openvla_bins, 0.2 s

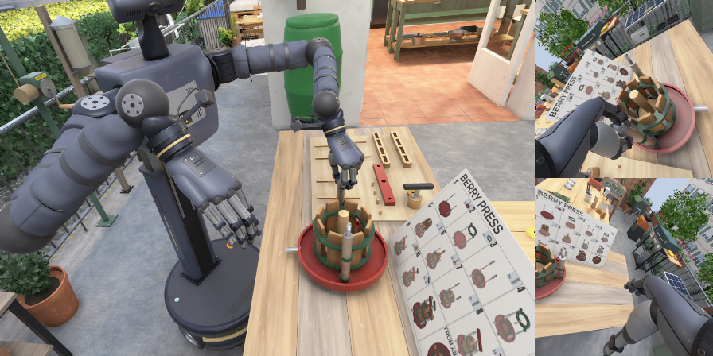R -69 70 520, 10 80 59, 81 28 -51, 96, tips 15 -12 123, 21 106 124, 4 106 125, -13 107 122, -28 104 102. L 206 15 856, 11 80 60, -40 -51 76, 13, tips 15 -32 124, 24 -61 125, 6 -60 125, -10 -43 56, -22 -42 51. Base. Camera 745, -10 -80 -59

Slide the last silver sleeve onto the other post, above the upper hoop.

128 128 128 128 128 128 255 128 128 128 128 128 128 128 128 128 128 128 128 128 128 128 128 131 130 128 128 128 0 129 134 130 129 126 129 128 125 130 128 128 128 128 128 128 128 128 128
